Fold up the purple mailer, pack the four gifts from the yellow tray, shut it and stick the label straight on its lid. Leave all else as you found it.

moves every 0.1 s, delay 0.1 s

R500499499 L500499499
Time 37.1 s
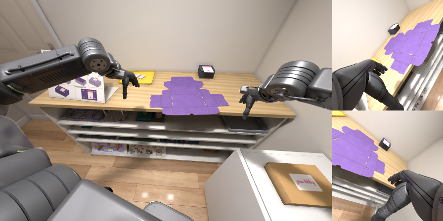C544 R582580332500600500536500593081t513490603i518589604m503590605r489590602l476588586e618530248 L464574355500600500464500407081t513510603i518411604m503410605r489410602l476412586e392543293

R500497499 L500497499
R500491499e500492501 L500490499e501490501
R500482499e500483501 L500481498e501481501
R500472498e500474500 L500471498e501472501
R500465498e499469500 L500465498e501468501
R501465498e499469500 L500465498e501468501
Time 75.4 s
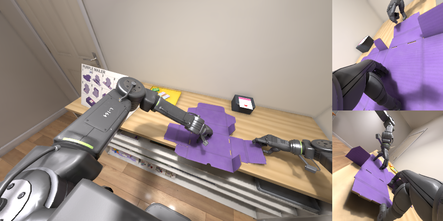C544 R618634319464591523423458548032t512509591i513570592m505537562r492534556l482533550e623580238 L557641336501600501413501451070t510504604i517421605m502422604r490419602l477420590e470560329

R470486510498500499500
R468490511498500498500
R469495510497500497500
R474498509497500497500t502498500
R489495504499500499500t502496501
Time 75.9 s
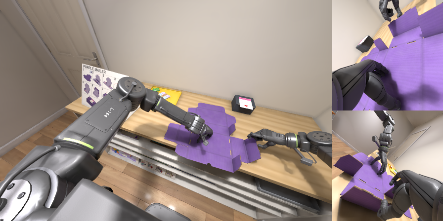C544 R610627322467592521422461549026t514515589i513570592m505537562r492534556l482533550e626577236 L557641336501600501413501451070t511503604i517420605m503421604r490419602l477420590e471560329

R506493498501500502500t501494501
R524497492t501494501
R535506488t500495500
R537519488500500499500t499498500e497505507
R532529491498500497500t498500500
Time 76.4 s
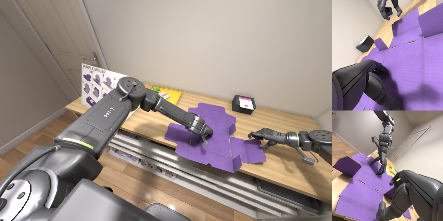C544 R612626321467592520422461549031t515509591i513570592m505537562r492534556l482533550e626576235 L557641335501600501413501451070t511503604i517420605m503421604r490419602l477420590e471560329

R518535495497500495500
R503534499497500495500
R489526503
R481515506500500499500
R478501507502500503500
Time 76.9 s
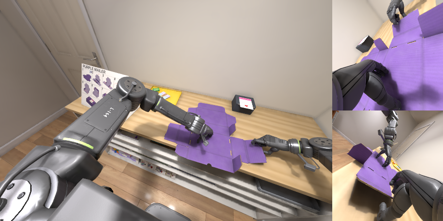C544 R619637318471594518421466550031t513509591i513570592m505537562r492534556l482533550e624580238 L557641335501600501413501451070t511503604i517421605m503421604r490419602l477420590e471560329

R478489507504500507500
R478477507506500510500
R477468507508500512500
R474465507507500511500
R472464508506500509500e502503490
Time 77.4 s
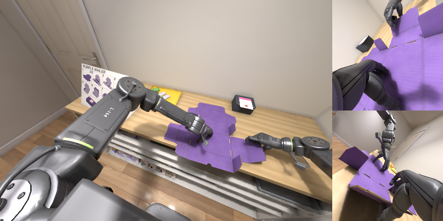C544 R611633321464590523424457548032t513509591i513570592m505537562r492534556l482533550e624581236 L557641335501600501413501451070t511503604i517421605m503421604r490419602l477420590e471560329

R469466510e501502493
R466468511e501499496
R461473512t500503499
R458478513
R458485513t500502499
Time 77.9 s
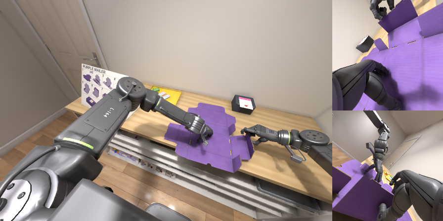C544 R599620325457586527427449546032t513508591i513570592m505537562r492534556l482533550e625581234 L557641335501600501413501451070t511504604i517421605m503422604r490419602l477420590e471560329

R459491513
R467496511
R479498507
R503496499498500498500
R525492493496500494500t501499500e506485496
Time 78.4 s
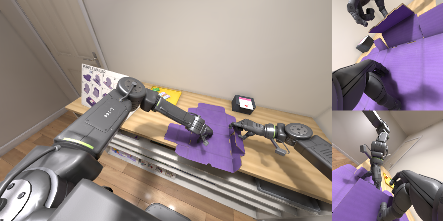C544 R585616329457586527427449546030t512510591i513570592m505537562r492534556l482533550e624581236 L557641335501600501413501451070t511503604i517421605m503421604r490419602l477420590e471560329

R542486487494500490500e509477493
R548481486492500488500 L498508499
R540476488492500488500t500499500 L497494499
R526473492491502488500 L494479497500502500500
R509477494487508487500 L478467492500509497500
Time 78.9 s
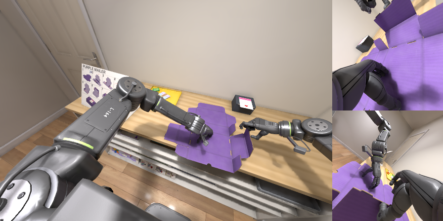C544 R598611325467592521422461549031t513509591i513570592m505537562r492534556l482533550e627574234 L557641335500600501413501451070t511503604i517420605m503421604r490419602l477420590e471560329

R496481494482515486500 L459461484502517493500t500501500
R488486493478522486500 L440465476502525489500
R485489494476525485500 L428471471503530487500e413480495
R485492495475527485500e499474512 L423476469503533486500e413476487
R487493496475527485500e497474518 L425480469502533486500
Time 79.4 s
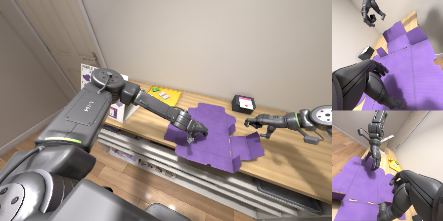C544 R599605322486599503428488569032t513509591i513570592m505537562r492534556l482533550e628564233 L543629329510600503405510471070t513502605i518420605m503420605r490419602l477420590e450552329

R487493496475528485500 L440485474501526489500
R487493495476528485500e491473527 L459489481500518492500
R487494495476528485500e488470532 L478494489
R488494496475527485500e484464535
R489494496475527485500e479456537 L496499498
